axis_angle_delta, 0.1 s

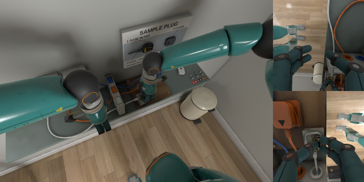R 451 -69 68, -1 2 -100, -100 -7 1, 1, tips 0 -9 146, 12 10 147, -12 10 147. L 377 138 153, -1 0 -100, 100 5 -1, 30, tips 0 24 146, 12 -23 146, -12 -23 146. Base. Camera 212 94 633, 43 -21 -88, -35 -93 5

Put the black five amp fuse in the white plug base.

right position: 0.0 -0.1 -0.2; rotation: -0.23 0.76 0.61 0.1; gripper: 0.0; thumb: 0.0 0.5 -0.2; index: 0.0 -0.5 -0.2; middle: 0.0 -0.5 -0.2
left position: 0.0 0.0 0.0; gripper: 3.0; thumb: 0.0 0.0 0.0; index: 0.0 0.0 0.0; middle: 0.0 0.0 0.0
base: 0.0 0.0 0.0
